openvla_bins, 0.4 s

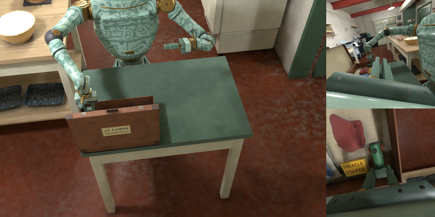R -395 7 1928, 1 64 77, -99 10 -7, 29. L 17 -320 1859, -99 11 -6, -10 -42 90, 8. Base. Camera 1542, -2 -64 -77

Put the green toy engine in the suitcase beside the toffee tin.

128 133 134 128 128 128 55 128 128 128 128 128 128 21 128 128 128
